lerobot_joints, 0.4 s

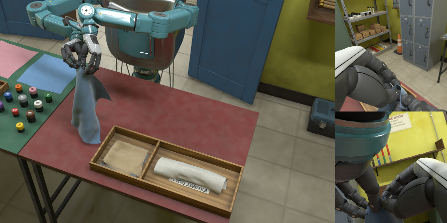R joints 98 36 -84 115 -3 -62 142, 639 -28 1114, 63 71 -29, 75 -47 48, 0, tips 16 43 122, 21 55 125, 4 55 124. L joints 121 -3 -88 68 52 -107 138, 654 10 1108, 57 -14 -81, -37 -92 -10, 4, tips 15 -38 125, 21 -57 125, 4 -57 125. Torso joints 211. Base. Camera 1621 640 2025, -68 -20 -70, -34 94 6
{"right_j1.pos": 97.5, "right_j2.pos": 35.5, "right_j3.pos": -83.9, "right_j4.pos": 114.7, "right_j5.pos": -3.2, "right_j6.pos": -61.9, "right_j7.pos": 142.4, "right_grip.pos": 0, "right_thumb_x.pos": 16.4, "right_thumb_y.pos": 42.8, "right_thumb_z.pos": 122.5, "right_index_x.pos": 21.1, "right_index_y.pos": 54.8, "right_index_z.pos": 124.6, "right_middle_x.pos": 4.2, "right_middle_y.pos": 54.8, "right_middle_z.pos": 124.3, "left_j1.pos": 120.6, "left_j2.pos": -2.7, "left_j3.pos": -88.4, "left_j4.pos": 67.6, "left_j5.pos": 52.1, "left_j6.pos": -106.7, "left_j7.pos": 137.9, "left_grip.pos": 4, "left_thumb_x.pos": 15.4, "left_thumb_y.pos": -37.6, "left_thumb_z.pos": 124.7, "left_index_x.pos": 20.9, "left_index_y.pos": -56.9, "left_index_z.pos": 125.3, "left_middle_x.pos": 4.1, "left_middle_y.pos": -56.9, "left_middle_z.pos": 125.1, "t1.pos": 210.9, "forward.pos": 0.0, "left.pos": 0.0, "turn_left.pos": 0.0}

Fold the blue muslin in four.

{"right_j1.pos": 97.5, "right_j2.pos": 35.6, "right_j3.pos": -83.9, "right_j4.pos": 114.7, "right_j5.pos": -3.2, "right_j6.pos": -61.9, "right_j7.pos": 142.4, "right_grip.pos": 0, "right_thumb_x.pos": 17.1, "right_thumb_y.pos": 52.6, "right_thumb_z.pos": 118.5, "right_index_x.pos": 20.8, "right_index_y.pos": 46.9, "right_index_z.pos": 121.5, "right_middle_x.pos": 4.3, "right_middle_y.pos": 52.5, "right_middle_z.pos": 123.3, "left_j1.pos": 120.7, "left_j2.pos": -2.5, "left_j3.pos": -88.5, "left_j4.pos": 67.8, "left_j5.pos": 52.2, "left_j6.pos": -106.6, "left_j7.pos": 138.0, "left_grip.pos": 11, "left_thumb_x.pos": 15.2, "left_thumb_y.pos": -33.6, "left_thumb_z.pos": 124.7, "left_index_x.pos": 21.1, "left_index_y.pos": -59.5, "left_index_z.pos": 125.6, "left_middle_x.pos": 4.3, "left_middle_y.pos": -59.5, "left_middle_z.pos": 125.1, "t1.pos": 211.0, "forward.pos": 0.0, "left.pos": -0.2, "turn_left.pos": 0.0}
